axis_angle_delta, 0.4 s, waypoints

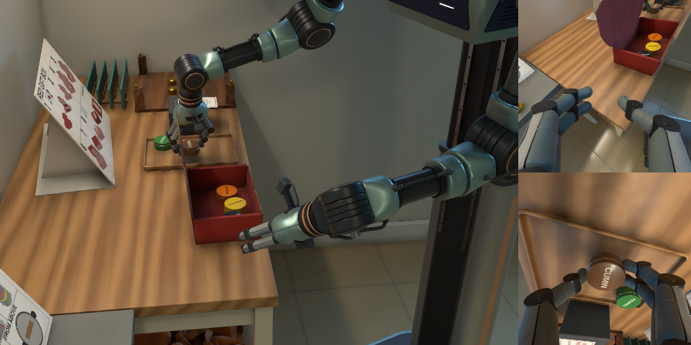R 394 -533 49, -5 -25 -97, 100 -4 -4, 44, tips 0 -30 145, 12 31 146, -12 31 146. L 486 43 144, 29 -73 -62, -96 -23 -17, 34, tips 0 26 146, 12 -25 147, -12 -25 147. Base. Camera 922 894 834, -40 -77 -50, -89 46 0

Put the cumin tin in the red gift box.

right position: -0.5 1.0 7.3; rotation: -0.03 -0.02 1.00 4.9; gripper: 2.9; thumb: 0.0 1.5 -0.4; index: 0.0 -1.3 -0.3; middle: 0.0 -1.3 -0.3
left position: 0.0 0.0 0.0; gripper: 3.5; thumb: 0.0 0.0 0.0; index: 0.0 0.0 0.0; middle: 0.0 -0.1 0.0
base: 0.0 0.0 0.0
